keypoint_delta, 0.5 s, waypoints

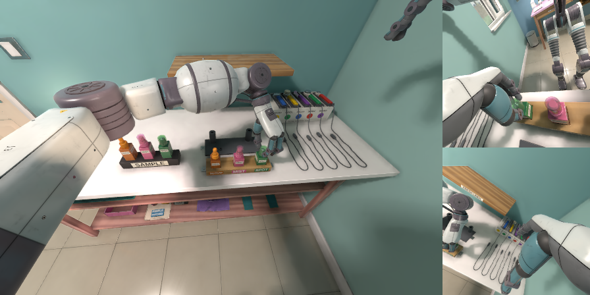R 422 54 371, 0 100 0, -10 0 100, 119, tips 21 -14 152, 30 130 154, 6 130 155. L 164 411 402, 1 100 1, -58 0 82, 21, tips 22 -36 153, 34 -77 155, 9 -79 154. Base. Head -5 45. Camera 517, 0 71 70, 100 0 0

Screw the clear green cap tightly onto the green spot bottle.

R501500500498500500498499500i500500500m500500500 L503501501516500492478500506t500489497i499508498m500504498 B500500500 E504496
